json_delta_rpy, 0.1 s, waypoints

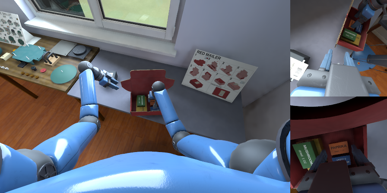R 542 -96 62, 17 0 -98, 0 -100 0, 81. L 594 174 194, 4 -58 -81, -98 -18 8, 40. Base. Head -2 59. Camera 98 -3 867, 51 -2 -86, -4 -100 0

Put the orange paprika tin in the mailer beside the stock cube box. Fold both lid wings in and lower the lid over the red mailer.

{"right": {"position": {"x": 0.1, "y": -2.0, "z": 39.7}, "grip": 0.83}, "left": {"position": {"x": 13.0, "y": 0.1, "z": 10.2}, "rotation": {"roll": -2.9, "pitch": -2.1, "yaw": -8.4}}, "base": {"forward": 0.2, "left": -0.1, "turn_left": 0.0}, "head": {"pan": -0.4, "tilt": 0.2}}
